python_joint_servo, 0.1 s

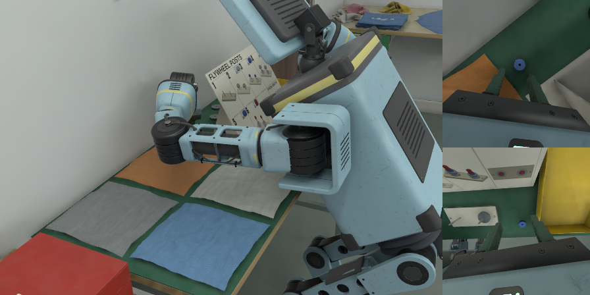R joints 23 82 43 139 110 -116 39, 294 -392 131, -1 1 -100, 20 -98 -1, 61. L joints 118 11 -79 80 -104 82 -160, 596 -31 41, 20 -22 -96, -74 -67 0, 47. Torso joints 291. Base. Camera -214 1161 721, 43 -78 -46, -88 -47 -4
right.servo_j([0.398, 1.427, 0.747, 2.434, 1.919, -2.023, 0.678])
right.gripper.move(0.061)
left.servo_j([2.064, 0.192, -1.378, 1.402, -1.807, 1.440, -2.790])
left.gripper.move(0.047)
torso.move(0.291)
base.move(0.000, 0.000, 0.000)

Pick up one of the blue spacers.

left.servo_j([2.063, 0.184, -1.380, 1.391, -1.809, 1.436, -2.794])
